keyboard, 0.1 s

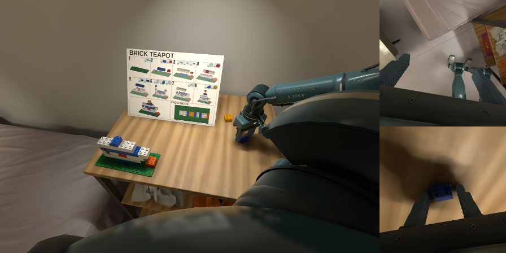R 225 522 440, 0 100 1, -92 0 -40, 48. L -548 245 20, 0 100 0, 78 0 63, 110. Base. Head -39 46. Camera 542, 0 72 69, 100 0 0

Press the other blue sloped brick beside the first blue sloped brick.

-
